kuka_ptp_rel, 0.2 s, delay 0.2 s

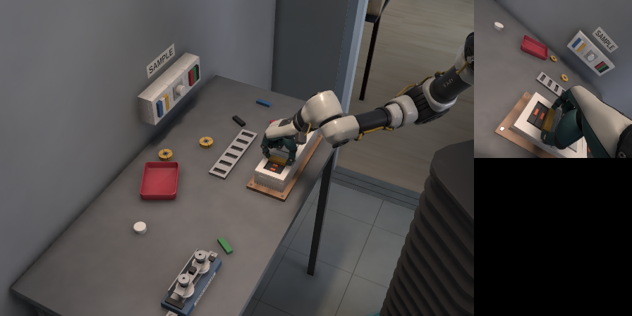R joints -12 34 117 2 -81 59, 370 -422 75, 0 0 -100, 72 -70 0, 31, tips 15 14 124, 15 74 126, 6 45 62, -10 43 56, -22 42 51. Torso joints 440. Base. Camera 790 535 1042, -22 -70 -68, -95 30 0

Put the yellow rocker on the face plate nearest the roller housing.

PTP_REL {A1 0.68, A2 1.63, A3 1.23, A4 1.37, A5 -1.94, A6 0.97}
GRIP(43.6)
SET_thumb({thumb_x 0.0, thumb_y -2.7, thumb_z -0.1})
SET_index({index_x 0.0, index_y 7.6, index_z -0.1})
SET_middle({middle_x 0.0, middle_y -0.2, middle_z 5.2})
SET_ring({ring_x 0.1, ring_y -4.2, ring_z 4.1})
SET_little({little_x 0.4, little_y -3.1, little_z 2.4})
